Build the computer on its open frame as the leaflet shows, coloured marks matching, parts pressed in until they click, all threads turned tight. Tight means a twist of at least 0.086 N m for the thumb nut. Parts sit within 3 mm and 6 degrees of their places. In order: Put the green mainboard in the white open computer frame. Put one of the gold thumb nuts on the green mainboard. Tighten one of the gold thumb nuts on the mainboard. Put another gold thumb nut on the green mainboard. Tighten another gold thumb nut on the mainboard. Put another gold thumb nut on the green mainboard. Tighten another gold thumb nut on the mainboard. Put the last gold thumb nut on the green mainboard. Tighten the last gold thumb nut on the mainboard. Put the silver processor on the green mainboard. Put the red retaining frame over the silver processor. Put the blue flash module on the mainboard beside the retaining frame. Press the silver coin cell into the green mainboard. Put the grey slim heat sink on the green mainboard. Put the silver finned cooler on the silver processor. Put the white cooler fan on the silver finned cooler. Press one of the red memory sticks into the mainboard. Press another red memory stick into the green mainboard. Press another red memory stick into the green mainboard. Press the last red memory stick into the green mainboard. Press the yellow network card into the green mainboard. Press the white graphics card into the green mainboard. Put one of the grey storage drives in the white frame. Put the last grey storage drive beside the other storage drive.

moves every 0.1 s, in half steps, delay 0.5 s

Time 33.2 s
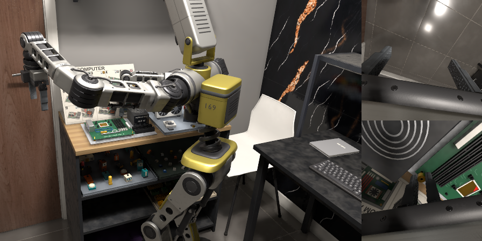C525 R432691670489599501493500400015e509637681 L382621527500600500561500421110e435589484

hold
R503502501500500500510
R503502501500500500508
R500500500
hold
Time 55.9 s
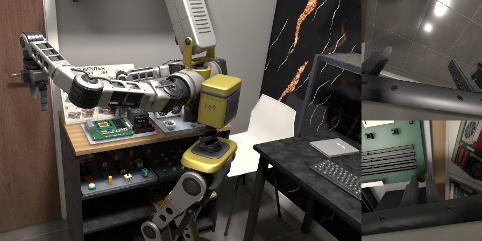C525 R433692670500600500450500587015e503625681 L382621527500600500561500421110e435589484

hold
R500500500500492500500
R500500500500454500500
R500500500500414500500
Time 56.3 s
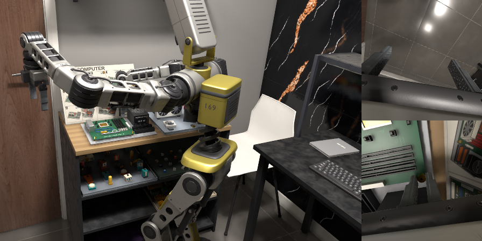C525 R433692670500600500451500587017e503625681 L382621527500600500561500421110e435589484

R500500500500394500500
R500500500500392500500e498492501
R500500500500392500500
R500500500500392500500
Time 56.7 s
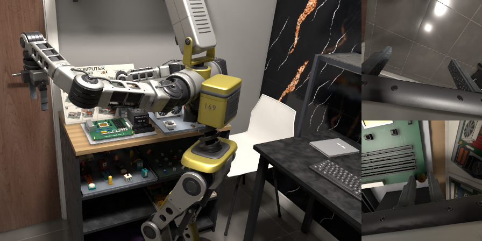C525 R433692670500600500449500586023e503625681 L382621527500600500561500421110e435589484

R500500500500392500500e498494501
R500500500500390500500
R500498500500390500500
R500500500500392500500e498492501
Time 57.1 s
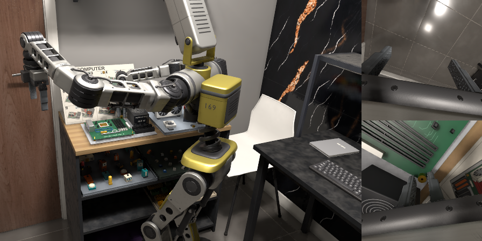C525 R433692670500600500402500520023e503624682 L382621527500600500561500421110e435589484

R500500500500392500500
R500500500500392500500
R500500500500392500500
R500500500500392500500e496492500
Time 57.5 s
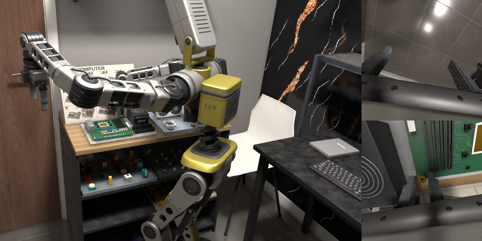C525 R433692670500600500419500441023e502623682 L382621527500600500561500421110e435589484

R500500500502392499500
R498500501500392500500
R500500500500390500500
R502500499500390500500e498494501
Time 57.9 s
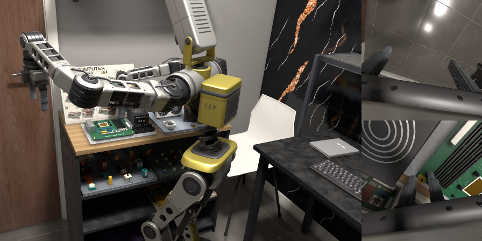C525 R433692670500600500488500401023e502622682 L382621527500600500561500421110e435589484

R500500500500392500500
R500500500500392500500
R500500500500392500500
R500500500500392500500e498490501
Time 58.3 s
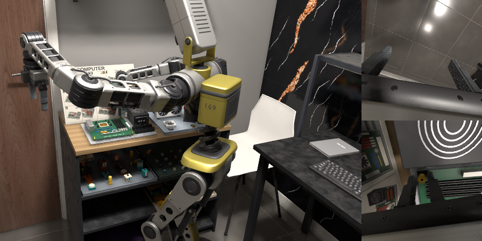C525 R433693670500600500565500424023e502621682 L382621527500600500561500421110e435589484

R500500500500392500500
R499500498500390500500
R500500500500390500500
R500500500500392500500
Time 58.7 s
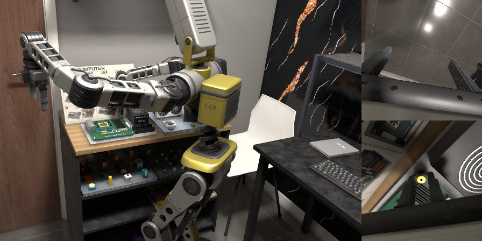C525 R433692670500600500600500497023e502620682 L382621527500600500561500421110e435589484

R500500500500392500500e500494500
R500500500500400500500
R498500501500438500500
R500502500500478500500
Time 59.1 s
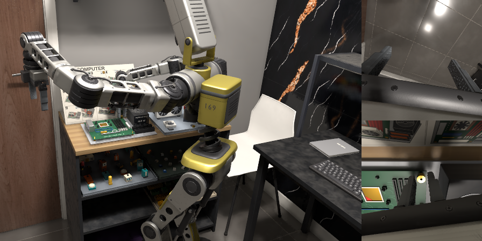C525 R433693670500600500570500572023e501620682 L382621527500600500561500421110e435589484

hold
hold
R500500500500500500495
hold
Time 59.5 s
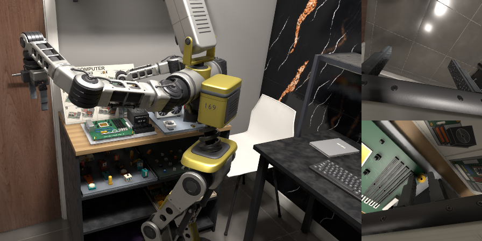C525 R433692670500600500502500600023e501619682 L382621527500600500561500421110e435589484

R500500500500500500495
hold
R500500500500500500495
hold
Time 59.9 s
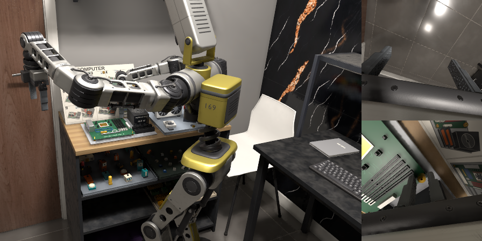C525 R433693670500600500498500600021e501619682 L382621527500600500561500421110e435589484

R500500500500508500500
R500500500500546500500
R500500500500588500500e503500501
R500500500500606500500
R501500502500608500500
